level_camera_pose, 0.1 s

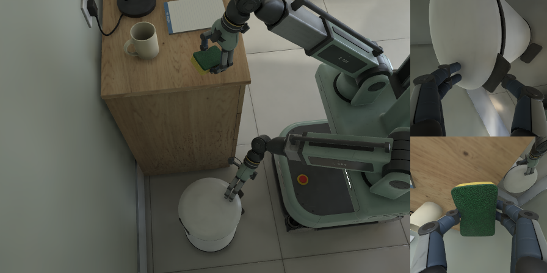R 0 846 658, -37 93 -5, 56 18 -81, 47, tips 0 -34 146, 12 31 146, -12 30 147. L 89 1357 402, -39 75 -53, 47 66 59, 65, tips 0 42 146, 12 -40 147, -12 -40 147. Camera 1735, -2 90 43, 100 2 0
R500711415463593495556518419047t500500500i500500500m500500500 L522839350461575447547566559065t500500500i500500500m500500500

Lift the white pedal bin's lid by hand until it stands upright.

R500711415463593495556518419032t500504499i500496499m500497500 L521829350463580453555560558058t500494499i500503500m500503500
